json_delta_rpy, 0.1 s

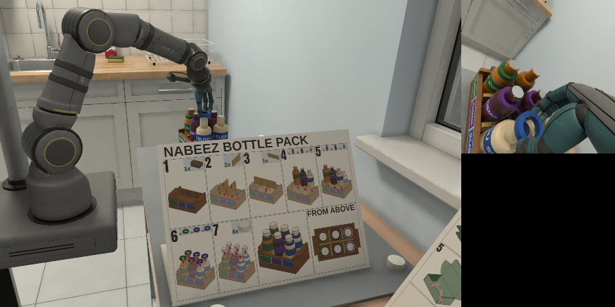R 466 305 191, 0 0 -100, 57 82 0, 35, tips 13 14 104, 18 62 105, 3 61 105. Base. Camera 219 -835 540, 26 88 -39, 96 -28 2

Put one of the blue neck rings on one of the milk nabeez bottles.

{"arm": {"position": {"x": 0.4, "y": 0.5, "z": -2.6}, "grip": 0.25}}
